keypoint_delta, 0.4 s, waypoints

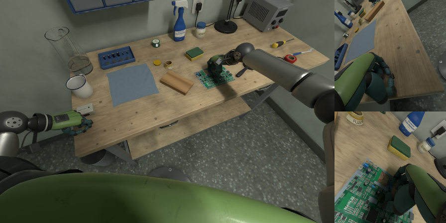R 255 530 554, 0 100 0, -39 0 92, 12, tips 17 27 107, 17 66 108, 6 43 74, -10 40 67, -21 39 60. L -365 539 210, 1 100 1, -79 1 -61, 2, tips 17 -34 106, 18 -58 107, 7 -44 67, -10 -40 60, -21 -40 54. Camera 534, 0 87 49, 100 0 0

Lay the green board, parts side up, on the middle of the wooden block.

R500506500498500503501500495t500501499i500499499m500500500r500500500l500500500 L500503500502499501495500495t501492497i501508497m500500497r500499497l500499498
